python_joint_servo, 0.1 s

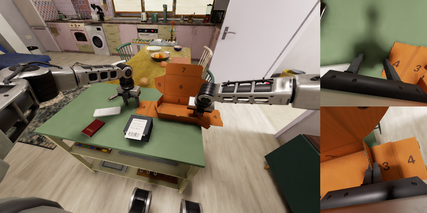R joints 95 22 -118 87 69 -56 80, 557 -98 17, 43 -2 -90, -5 -100 -1, 2. L joints 86 38 -101 67 92 -76 30, 550 268 13, 0 0 -100, 2 -100 0, 58. Torso joints 209. Base. Camera 118 16 434, 72 14 -68, 19 -98 0
right.servo_j([1.662, 0.384, -2.056, 1.525, 1.203, -0.986, 1.391])
right.gripper.move(0.002)
left.servo_j([1.495, 0.655, -1.759, 1.165, 1.612, -1.330, 0.526])
left.gripper.move(0.058)
torso.move(0.209)
base.move(0.000, 0.000, 0.000)

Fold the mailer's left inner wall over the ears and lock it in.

right.servo_j([1.623, 0.368, -2.072, 1.485, 1.205, -0.973, 1.391])
right.gripper.move(0.000)
left.servo_j([1.498, 0.626, -1.775, 1.148, 1.642, -1.315, 0.522])
left.gripper.move(0.059)
